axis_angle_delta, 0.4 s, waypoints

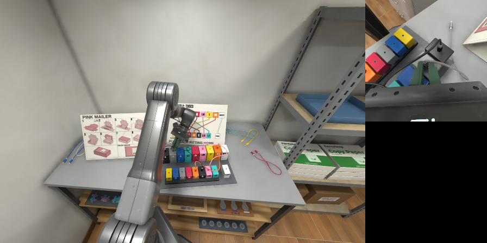R 397 -370 111, -13 64 -76, 98 21 1, 10. Base. Head -38 39. Camera -101 -55 792, 62 -48 -62, -61 -79 0

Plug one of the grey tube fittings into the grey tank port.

position: 0.0 0.0 -0.1; rotation: -0.99 -0.07 -0.07 0.7; gripper: 0.0
base: 0.0 0.0 0.0
